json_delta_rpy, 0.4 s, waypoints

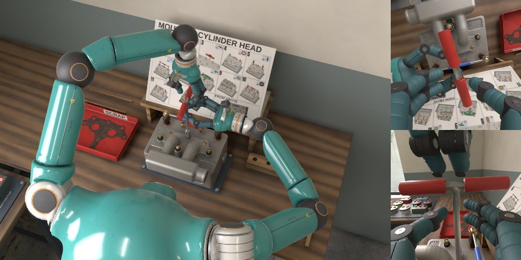R 479 -2 296, 6 100 1, 100 -6 0, 22, tips 0 -20 146, 12 19 147, -12 19 146. L 484 3 366, 0 0 -100, 36 93 0, 36, tips 0 27 146, 12 -26 147, -12 -26 147. Base. Camera -427 -299 1531, 55 17 -82, 27 -96 -2

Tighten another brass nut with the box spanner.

{"right": {"position": {"x": 0.1, "y": 0.1, "z": -0.1}, "grip": 0.18, "thumb": {"thumb_x": 0.0, "thumb_y": -0.3, "thumb_z": 0.2}, "index": {"index_x": 0.0, "index_y": 0.6, "index_z": 0.4}, "middle": {"middle_x": 0.0, "middle_y": 0.6, "middle_z": 0.4}}, "left": {"position": {"x": 1.2, "y": 0.3, "z": -18.8}, "rotation": {"roll": 0.0, "pitch": 0.0, "yaw": -0.6}, "thumb": {"thumb_x": 0.0, "thumb_y": -0.3, "thumb_z": -0.1}, "index": {"index_x": 0.0, "index_y": -0.2, "index_z": 0.8}, "middle": {"middle_x": 0.0, "middle_y": -0.1, "middle_z": -0.1}}, "base": {"forward": 0.0, "left": 0.1, "turn_left": 0.0}}
